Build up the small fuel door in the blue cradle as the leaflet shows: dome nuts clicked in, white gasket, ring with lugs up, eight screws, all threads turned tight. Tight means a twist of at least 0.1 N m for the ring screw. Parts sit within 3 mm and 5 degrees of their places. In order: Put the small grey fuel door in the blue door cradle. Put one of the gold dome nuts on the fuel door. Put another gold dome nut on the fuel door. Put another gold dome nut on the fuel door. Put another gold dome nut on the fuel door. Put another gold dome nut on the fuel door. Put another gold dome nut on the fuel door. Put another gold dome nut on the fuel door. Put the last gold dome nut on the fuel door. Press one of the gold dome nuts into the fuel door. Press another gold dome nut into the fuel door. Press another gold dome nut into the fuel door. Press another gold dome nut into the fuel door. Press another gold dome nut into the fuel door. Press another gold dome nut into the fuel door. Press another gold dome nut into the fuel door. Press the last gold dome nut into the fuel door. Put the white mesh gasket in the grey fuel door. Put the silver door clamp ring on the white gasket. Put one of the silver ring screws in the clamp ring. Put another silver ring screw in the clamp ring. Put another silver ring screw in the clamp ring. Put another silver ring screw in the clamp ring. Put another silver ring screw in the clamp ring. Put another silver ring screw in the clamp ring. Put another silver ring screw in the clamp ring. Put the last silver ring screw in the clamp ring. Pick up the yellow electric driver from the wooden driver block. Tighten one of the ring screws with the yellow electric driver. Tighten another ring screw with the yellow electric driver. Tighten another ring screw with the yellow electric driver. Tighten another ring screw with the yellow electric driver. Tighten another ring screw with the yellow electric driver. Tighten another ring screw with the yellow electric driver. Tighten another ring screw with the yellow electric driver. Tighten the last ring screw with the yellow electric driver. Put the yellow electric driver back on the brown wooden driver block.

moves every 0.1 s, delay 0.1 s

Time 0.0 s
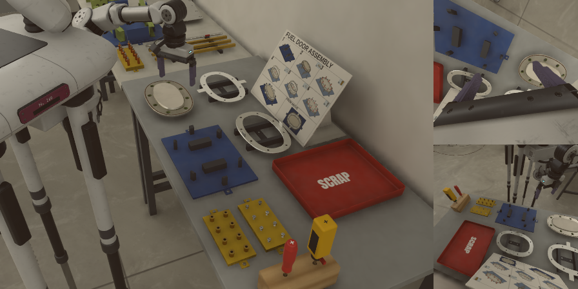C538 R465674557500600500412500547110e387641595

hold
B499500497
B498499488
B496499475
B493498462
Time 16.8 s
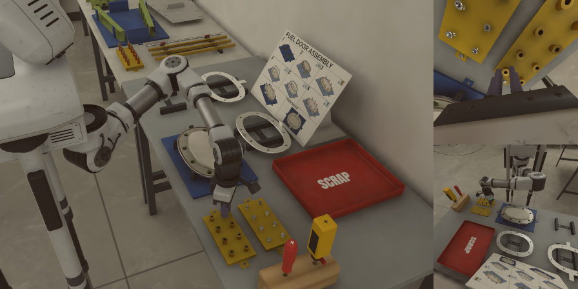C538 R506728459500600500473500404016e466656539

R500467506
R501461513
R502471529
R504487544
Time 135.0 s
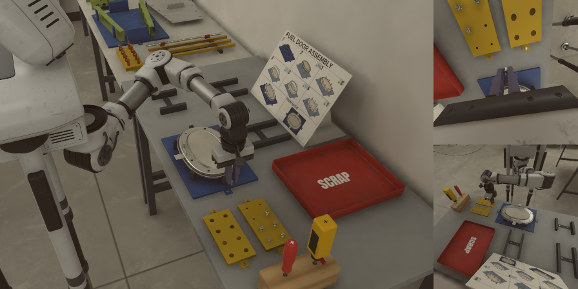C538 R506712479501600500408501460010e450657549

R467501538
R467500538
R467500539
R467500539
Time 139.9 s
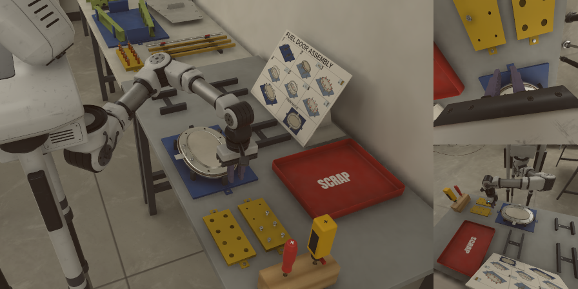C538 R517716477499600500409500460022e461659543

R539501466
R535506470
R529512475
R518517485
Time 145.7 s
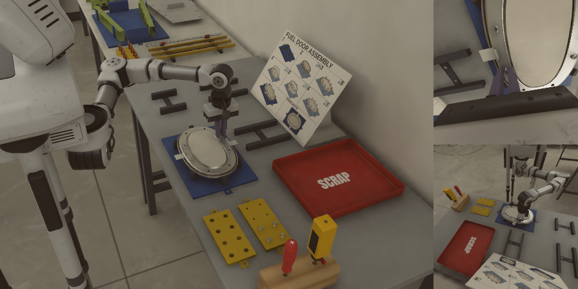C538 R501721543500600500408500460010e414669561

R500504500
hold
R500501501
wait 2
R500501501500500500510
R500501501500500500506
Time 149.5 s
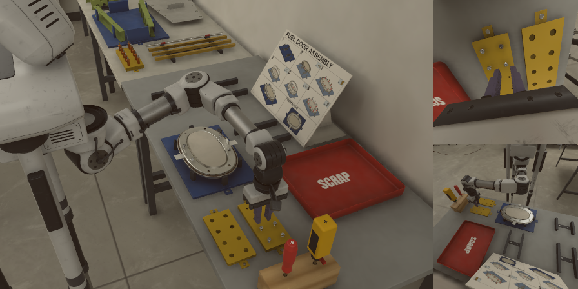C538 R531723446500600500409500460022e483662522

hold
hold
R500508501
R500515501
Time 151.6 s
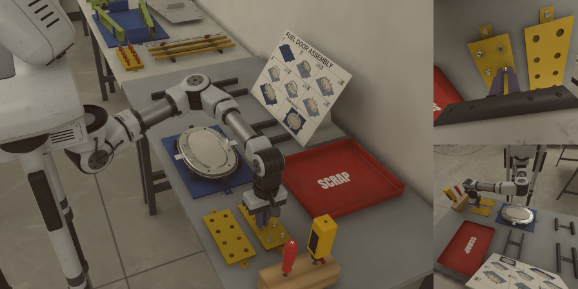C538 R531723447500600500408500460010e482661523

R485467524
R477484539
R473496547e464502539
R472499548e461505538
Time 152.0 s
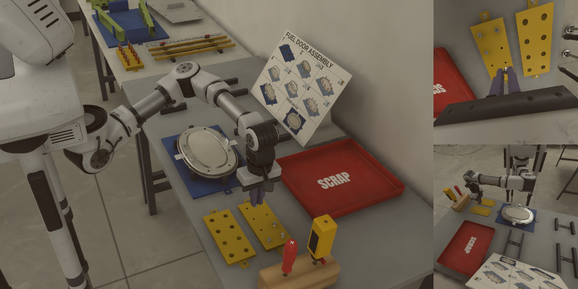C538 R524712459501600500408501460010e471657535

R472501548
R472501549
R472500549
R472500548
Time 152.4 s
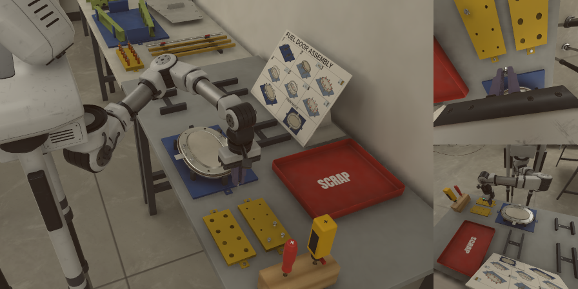C538 R511712479501600500408500460010e451659549

R473500547
R473500548
R472501548
R472500548
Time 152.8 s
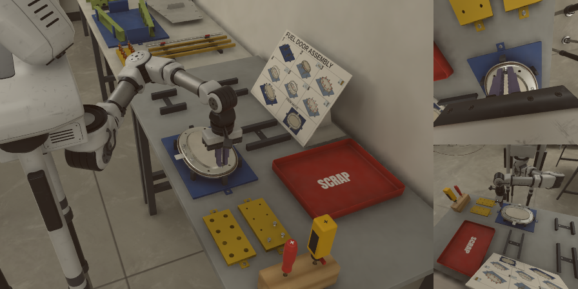C538 R499712499500600499408500460010e428662558

R472500548
R472500548
R473500548
R473500548e450502497
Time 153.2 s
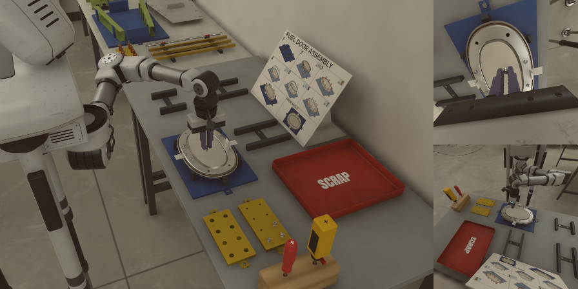C538 R487712520501600499408500460010e405667560

R472500548e451491492
R472500547
R475502543
R479506537
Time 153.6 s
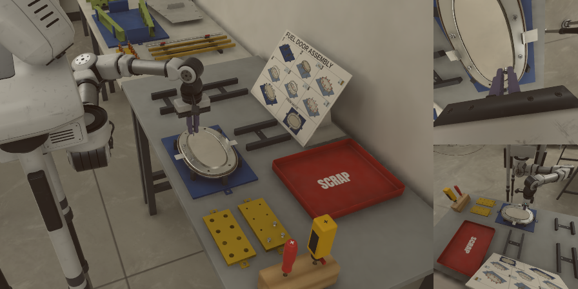C538 R475712540501600499408500460010e386666557

R487512523
R495516509
R499511502
R500504500
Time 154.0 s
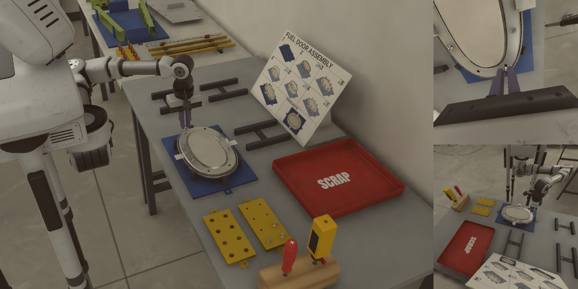C538 R470717548500600500408500460010e381670556

hold
hold
R500501500
R500504499
R500505499
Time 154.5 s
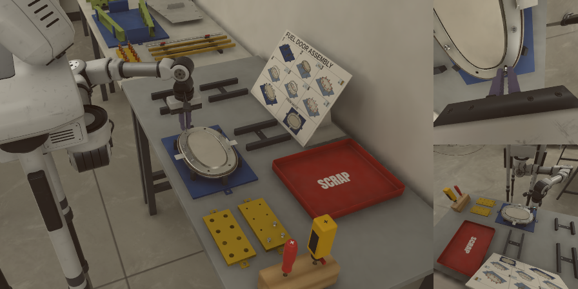C538 R470718548500600500408500460010e381670556

R501505500
R500505500
R500506500
R500506500
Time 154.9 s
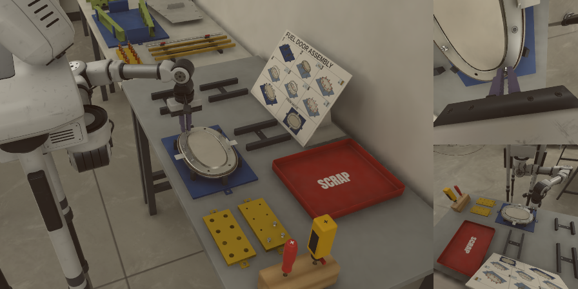C538 R470720548500600500408500460010e381671556

R500506500
R500504500
hold
hold
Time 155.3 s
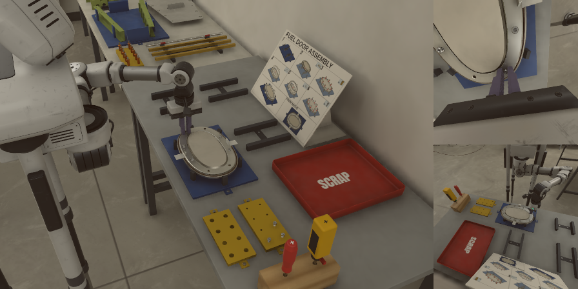C538 R470722548500600500408500460010e381672556

R500501500500499500510
R500501500500499500506
hold
hold
hold
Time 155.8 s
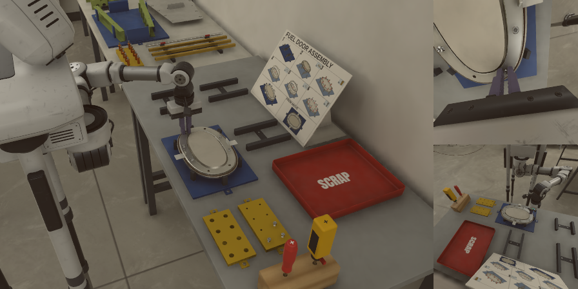C538 R470722548500600500409500459015e381672556

hold
hold
hold
R500491499
R503482496500500500506
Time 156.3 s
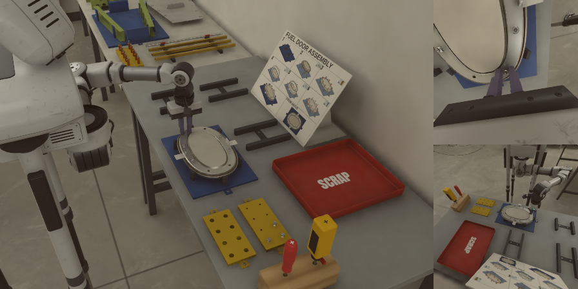C538 R470721548500600500409500459016e381672556

R512483483
R522490469
R529495460
R531498458
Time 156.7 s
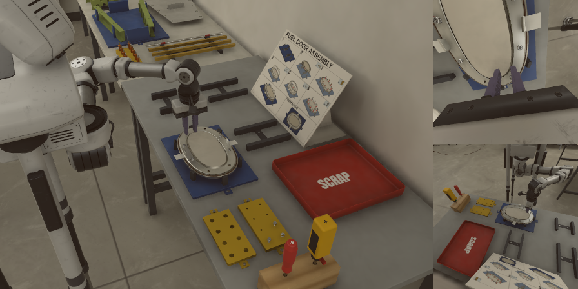C538 R479716537500600500409500459022e392667558

R530500457
R530501457
R531500457
R531500457
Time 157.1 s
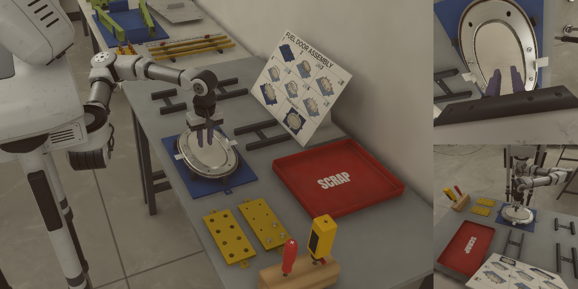C538 R492716518500600500409500459022e413663560

R530500457
R530500457
R530500457
R530500457
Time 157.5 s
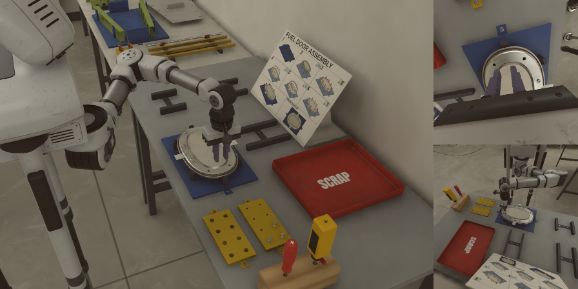C538 R505716500500600500409500459022e435660556

R530500457
R531500457e548498478
R531499457e547500475
R530499458e545500472
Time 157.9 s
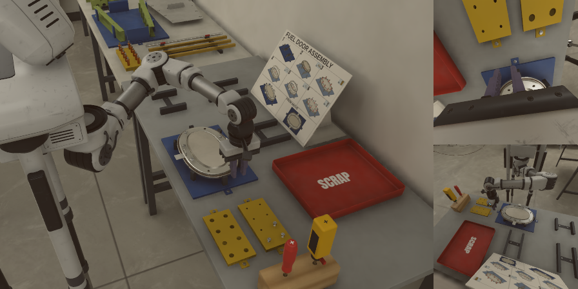C538 R518716482500600500409500459022e456658546

R530500458
R530500457
R530500457
R529501458
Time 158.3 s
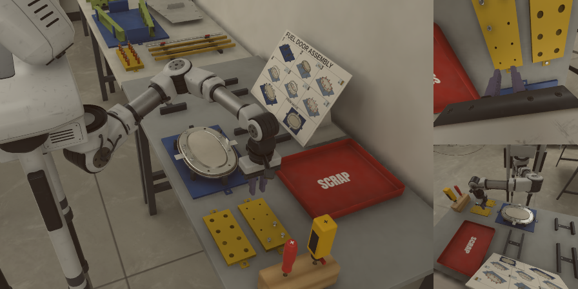C538 R532716464500600500409500459022e474658532

R526506463
R521512470
R513517482
R506519493
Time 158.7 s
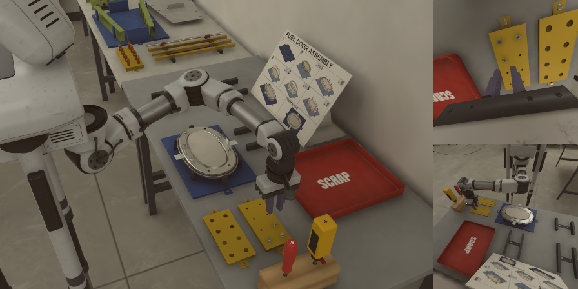C538 R541720451500600500409500459022e484661520

R502512499
hold
hold
R500508500
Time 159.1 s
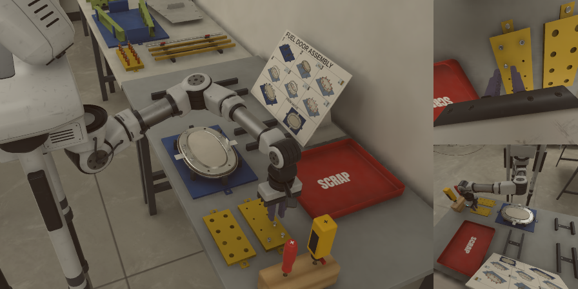C538 R541723451500600500409500459022e484662520

R500516500
R500517500
R500513500
hold
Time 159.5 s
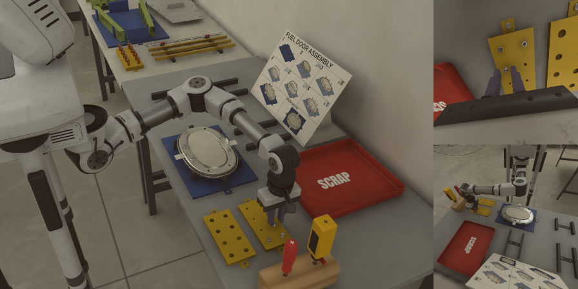C538 R541729451500600500409500459022e485665520

R500502500
hold
R500500500500500500486
hold
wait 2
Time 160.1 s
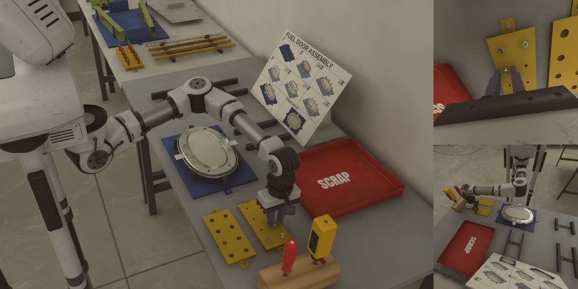C538 R541730451500600500409500459011e485665520

hold
R500500500500500500496
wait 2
R500490500
R499477501
R498463504
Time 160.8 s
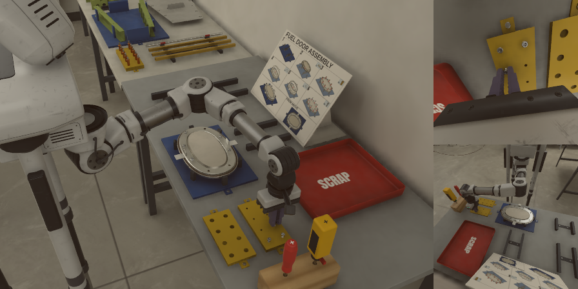C538 R541727451500600500409500459010e484663521

R495457509
R488467525
R480484540
R476495548
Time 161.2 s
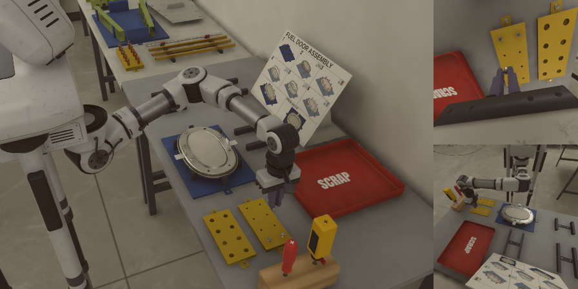C538 R537712458501600500409501459010e477656528

R475499549
R475500549
R475501550
R476500550
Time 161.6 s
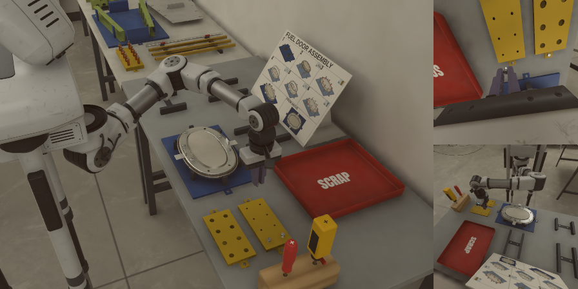C538 R526712479501600500409501459010e460657543

R476500549
R475500549
R475500549e456509521
R475500549
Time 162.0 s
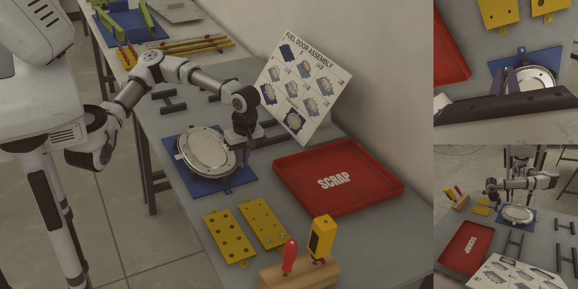C538 R516712500501600500409500459010e440659554

R476501549
R476500550
R475500550
R475500549
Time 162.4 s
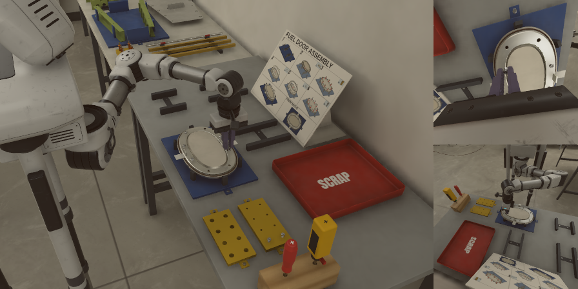C538 R505712521500600500409500459010e421662559

R476500549
R476500549
R476500548
R478502544
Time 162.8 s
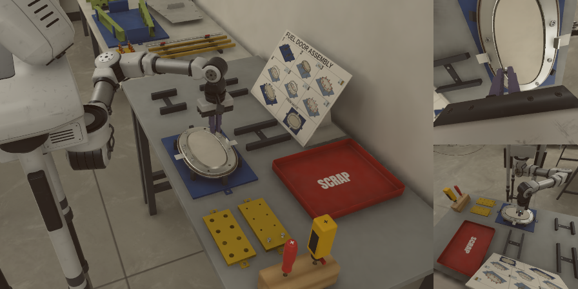C538 R494712542500600499409500459010e405665560

R481506538
R488512524
R495516510
R499512502
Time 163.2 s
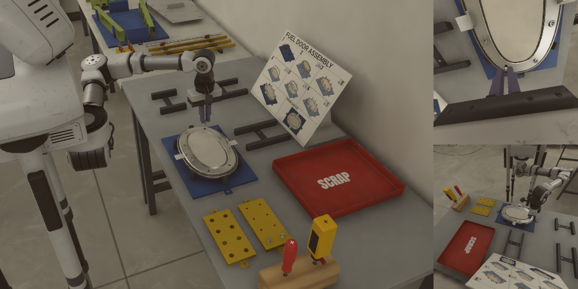C538 R487715555500600500409500459010e398668560

hold
hold
hold
R501501500
R501503500
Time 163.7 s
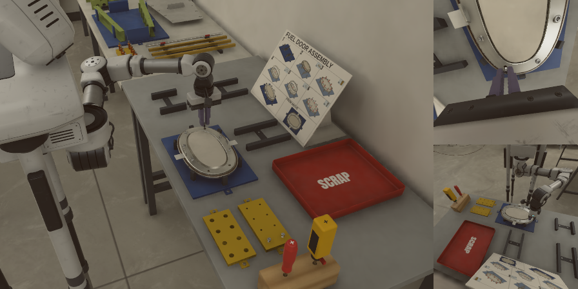C538 R487717555500600500409500459010e398669560

R501505500
R500506500
R500506500
R500505500
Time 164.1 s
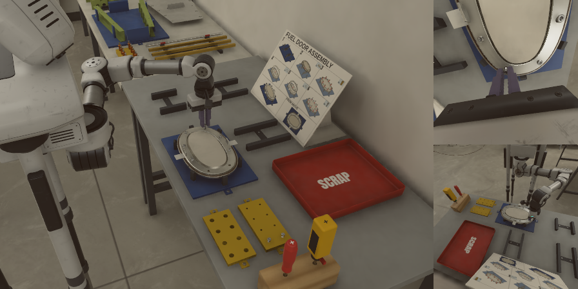C538 R487720555500600500409500459010e398670560

R500505500
R500505500
R500504500
R500502500
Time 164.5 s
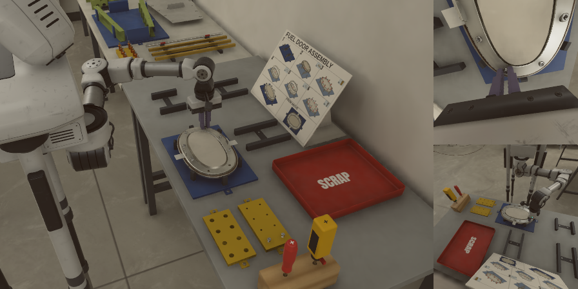C538 R487722555500600500409500459010e398671560

hold
hold
R500501500500500500510
R500501500500500500506
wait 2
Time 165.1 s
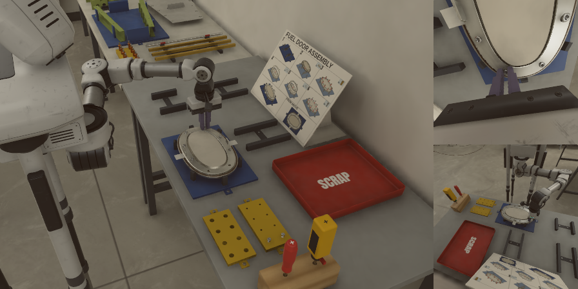C538 R487722555500600500409500459020e398671560

hold
hold
hold
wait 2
R500489498
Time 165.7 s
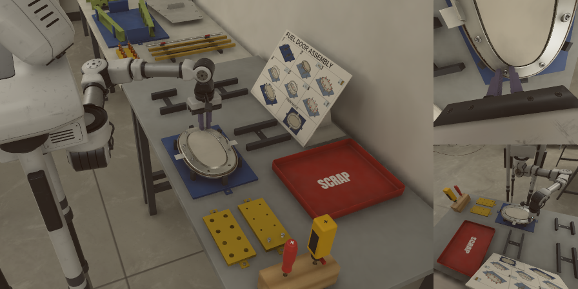C538 R487722555500600500409500459016e398671560

R502480494500500500506
R509482478
R516491461
R520497450
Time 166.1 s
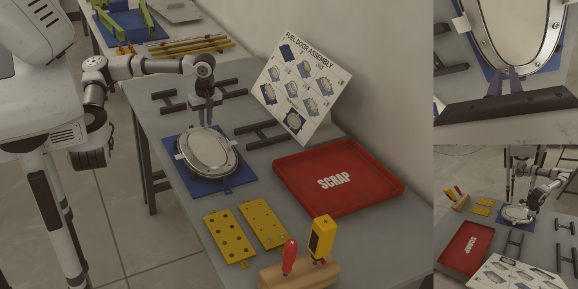C538 R490716549500600500409500459018e403667560

R520499448
R520500448
R520500448
R521500448
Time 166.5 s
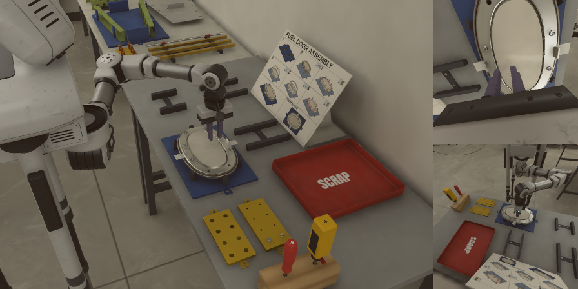C538 R499716527500600500409500459022e418664560

R521500448
R520500448
R520500448e546497487
R520500449e547498484
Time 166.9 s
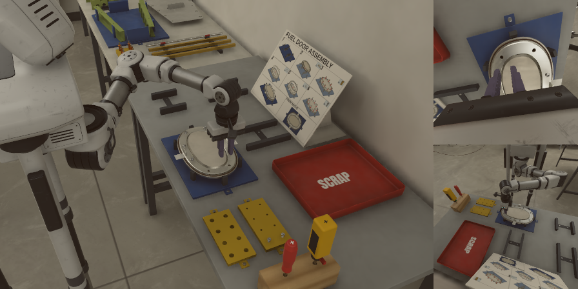C538 R508715505500600500409500459022e437661555

R520500449
R520500448
R520500448
R521500448
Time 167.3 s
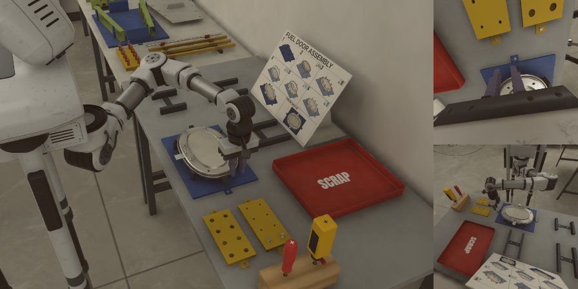C538 R517716483500600500409500459022e457659546

R521500448
R520500448
R520500449
R520500449
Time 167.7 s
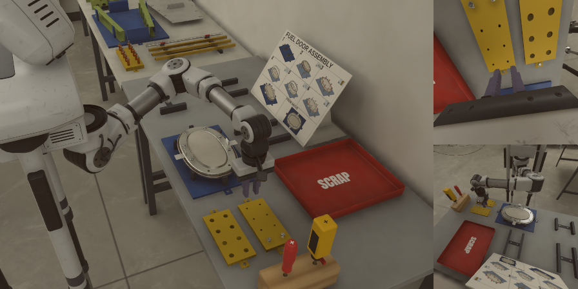C538 R526716461500600500409500459022e475657531

R520501449
R518505454
R515511462
R509517476
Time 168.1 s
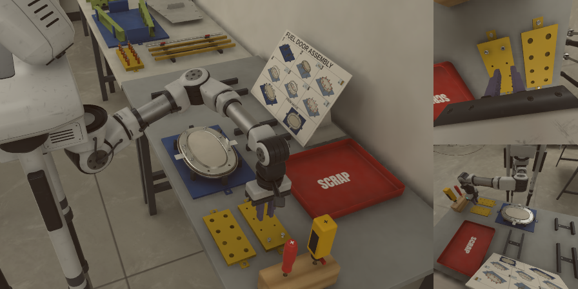C538 R534717440500600500409500459022e487659514

R504519490
R501512498
R500505500
hold
